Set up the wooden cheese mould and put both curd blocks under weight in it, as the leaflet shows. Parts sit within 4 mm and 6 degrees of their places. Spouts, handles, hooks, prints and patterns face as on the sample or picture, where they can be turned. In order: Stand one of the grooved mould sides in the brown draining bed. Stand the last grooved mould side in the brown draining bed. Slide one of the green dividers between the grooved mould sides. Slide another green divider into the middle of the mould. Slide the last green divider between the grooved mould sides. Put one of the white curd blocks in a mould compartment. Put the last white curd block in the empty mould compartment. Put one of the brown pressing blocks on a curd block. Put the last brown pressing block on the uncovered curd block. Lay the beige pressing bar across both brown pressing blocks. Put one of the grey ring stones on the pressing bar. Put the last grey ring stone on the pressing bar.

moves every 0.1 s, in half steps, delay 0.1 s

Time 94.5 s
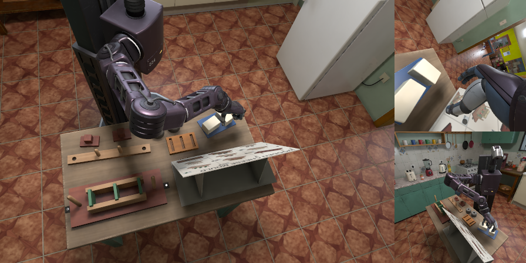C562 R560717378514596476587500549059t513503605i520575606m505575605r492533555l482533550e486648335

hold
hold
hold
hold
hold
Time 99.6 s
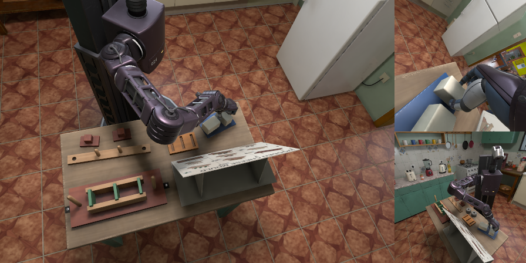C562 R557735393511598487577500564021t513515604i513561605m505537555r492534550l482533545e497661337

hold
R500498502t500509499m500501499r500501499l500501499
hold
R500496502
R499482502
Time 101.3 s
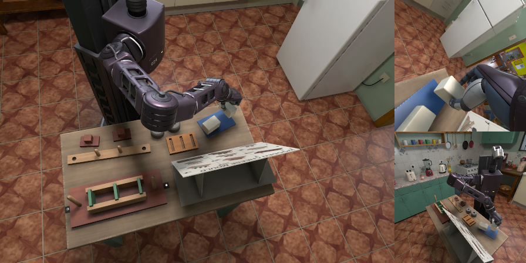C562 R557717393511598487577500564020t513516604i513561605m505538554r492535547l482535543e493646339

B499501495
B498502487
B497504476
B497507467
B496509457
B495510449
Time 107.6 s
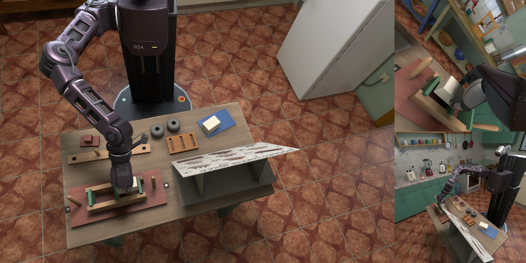C562 R466713309484599495526500403020t513516604i513561605m505538554r492535547l482535543e420651379

R502498502498500500500
R499498504494498499500
R499498504492498497500
R499500504492498497500
R502504502494500497500
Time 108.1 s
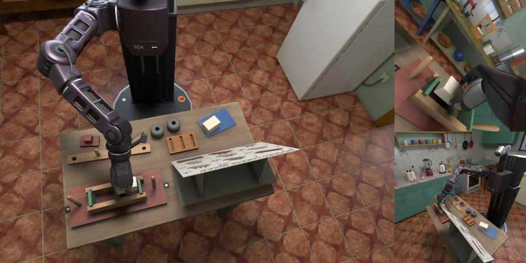C562 R466714309485599492527496404020t513516604i513561605m505538554r492535547l482535543e418651379

R502510502t501507499
R502514502
R500516502
R502520502
R502522502
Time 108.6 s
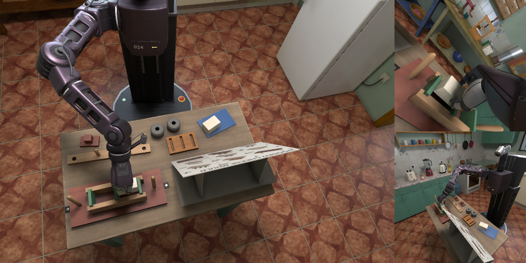C562 R466717309486599490527494404020t513516604i513561605m505538554r492535547l482535543e418652379

R502528502
R502530502
R502530502
R502522502
R502516502e496518497
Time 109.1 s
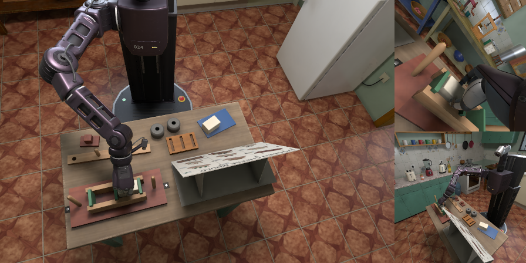C562 R466724309486599490527494404020t513516604i513561605m505538554r492535547l482535543e418656378

R502510502e494520497
hold
hold
hold
R500502502
R500498502
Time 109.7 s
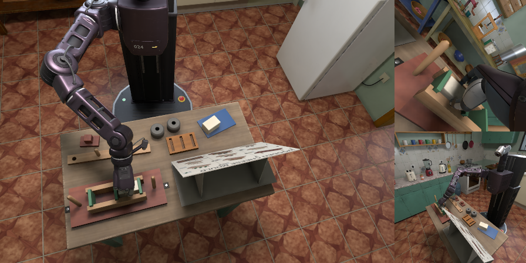C562 R466725309486599490527494404020t512517604i513561605m505538554r492535547l482535543e418659377

hold
hold
hold
Rt500504500i500496500
R502498502t499500500i500499500
Rt500498500i500502500
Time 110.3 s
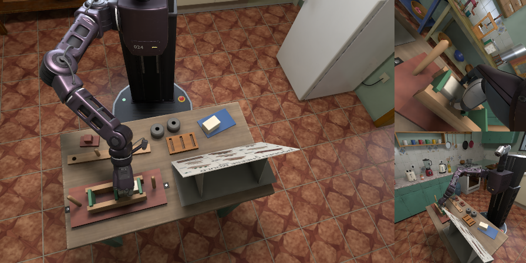C562 R466725309486599490527494404020t513516604i513561605m505538554r492535547l482535543e418659378

Rt500496500i500504500
Rt500489500i500510500m500499502r500500501l500500501
R502496502t500489500i500511500m500499505r500498503l500499503
R502490502m500500505r500499505
R502484500i500503500m500500505r500499503l501499504
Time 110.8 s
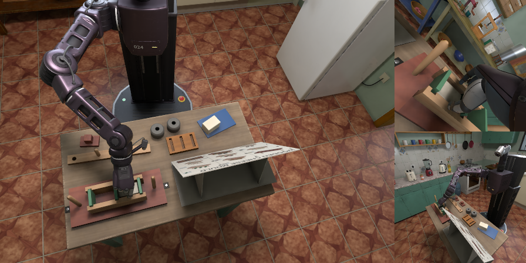C562 R466725309486599490527494404034t513507605i513571605m505537556r492535548l482535544e418659378

R502478500t500499500m500500504r500500502l500500503
R502476502t500501500r500500502
R502482502t500501500m500500502
Rr500500502l500500501
Rr500500502l501499502
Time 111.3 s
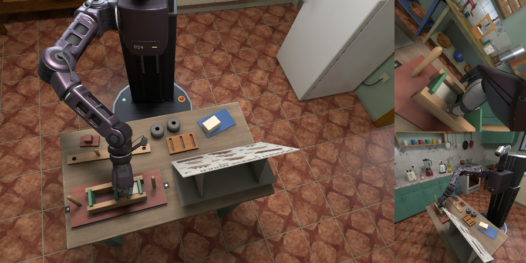C562 R466721309486599490527494404038t513505605i513574605m505537562r492534553l482534548e417656378

hold
hold
R502484502t500499500i500501500
R503466505500498500500
R514440514502496498500
R528428528503494496500
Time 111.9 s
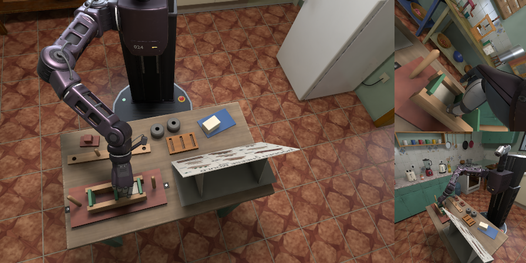C562 R466718309486599490527494404039t513504605i513574605m505537562r492534555l482533550e417655379

R549434550503492492500
R567450566503490492500
R580474578505488493500
R583492581505486493500
R585508583507486491500
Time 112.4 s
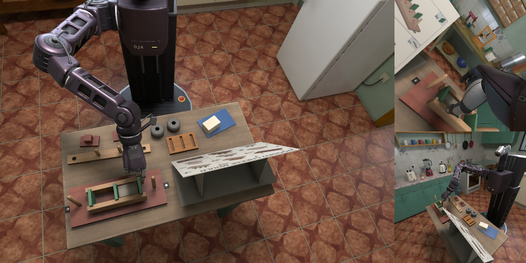C562 R479705321492599492534495406039t513504605i513575605m505537562r492534555l482533550e417646381

R581516580507486491500e533496497
R583524581507486491500e537500495
R582528578507486491500e539506494
R584532579508486489500e542516492
R582534578508486489500e546520492
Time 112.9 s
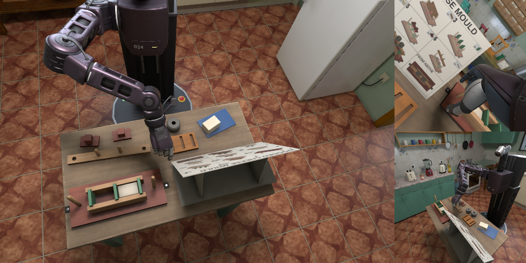C562 R499709340500600497544497410039t513504605i513575605m505537562r492534555l482533550e425646380

R582536578507484491500
R581536580507484491500
R581536580507486491500
R580534578507488491500
R580534578507488493500
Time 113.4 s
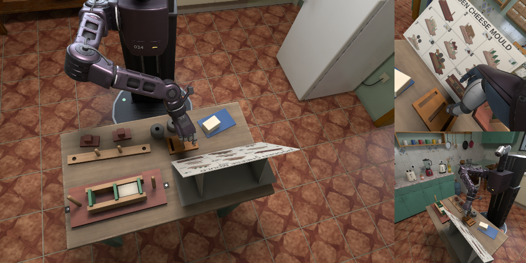C562 R517717358507600503554498416039t513504605i513575605m505537562r492534555l482533550e438652378

R580536576507488493500e561560499
R575534571505490495500e551586497
R569532566505490495500e546598501
R553524552505494497500e540582506
R537516538503496496500
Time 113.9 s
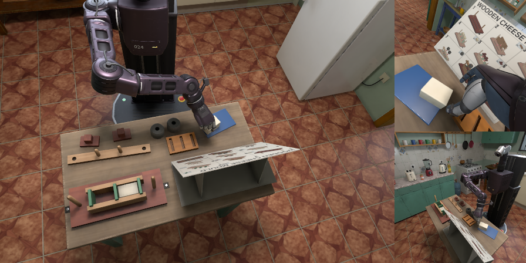C562 R535725376512599509562500421039t513504605i513575605m505537562r492534555l482533550e452667378

R519506521e513536506
hold
hold
hold
R500500500
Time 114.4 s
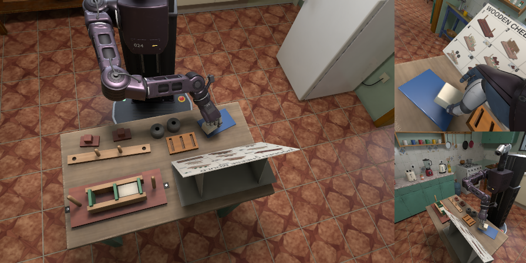C562 R542728382513599511563500423039t513504605i513575605m505537562r492534555l482533550e455675379

R500508500t500504500i500495500
R498522500e494532501
R498532500t500504500i500495500e492548503
R498532500t500504500i500497500e495550505
R500524502t500501500e499536506
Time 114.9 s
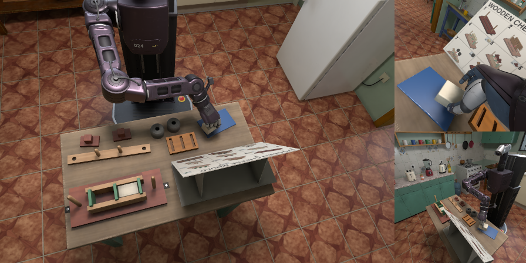C562 R542731382513598511564500423034t513507605i513570605m505537562r492534555l482533550e454680380

Rt500506500i500492500m500500499l500500499
Rt500502500i500497500m500499500l500500499
Rt500501500i500501500l500499500
Ri500504500m500500501l500500501
hold
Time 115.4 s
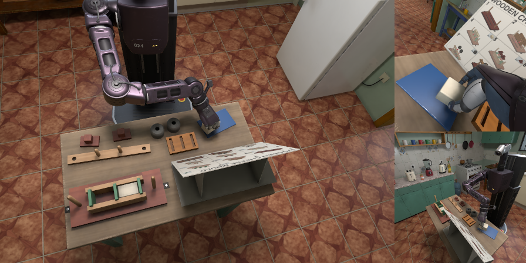C562 R542735382513599511563500423027t513511605i513566605m505536562r492534555l482533550e454685380

Ri500501500
Rt500505500i500495500
hold
Rt500505500i500495500
Rt500502500i500497500m500500499
Rt500507499i501493499m500500498r500500499l500500498
Rt500508499i501492499m500500497r500500497
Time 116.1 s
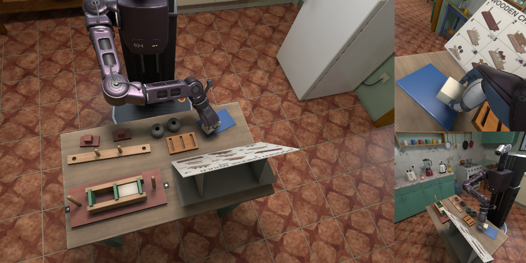C562 R542735382513599511563500423025t513513605i512565606m505537562r492534555l482533550e454685380

Rt500510499i501491499m500500497l501500498
Ri501491499m500500497l501500498
Rt501509499m500500497r500500498l501500498
Rr500500498l500500498
Rm500500497r500500498l500500498
hold
Rm500500498r499501498l500500498
R500500500
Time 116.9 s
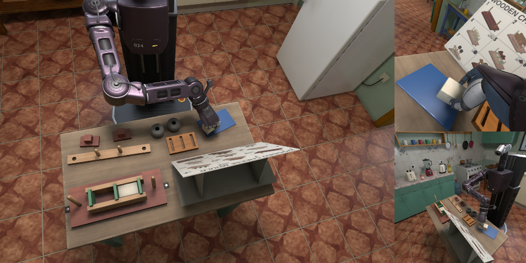C562 R542735382513599511563500423021t513516605i513562605m505537555r492534550l483533545e454685380

Rm500501498l500501499
R498500500
Rr500501499l500501499
hold
Rt501509498i501491498r500501499l500501499
R500498500
R498488498e496504499
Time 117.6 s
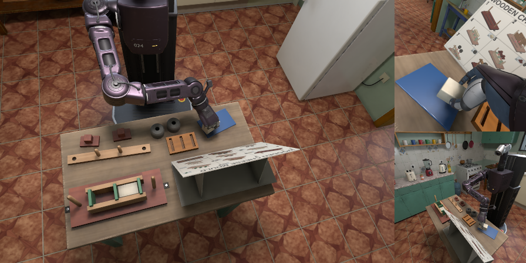C562 R541735382513598511563500423020t513517604i513562605m505538553r491536548l482535543e454685380

R491476493e490500497
R473468480500502500500
R449466460500506500500
R429466443500508500500
R417468432500508500500
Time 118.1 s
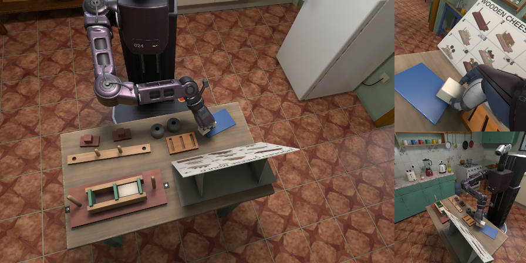C562 R535729376514598511562500421020t513517604i513561605m505538553r491536548l482535543e448683378

R409470426500510500500
R408472426500512500500
R407474428500512502500
R410474426500512502500
R410474424500512500500
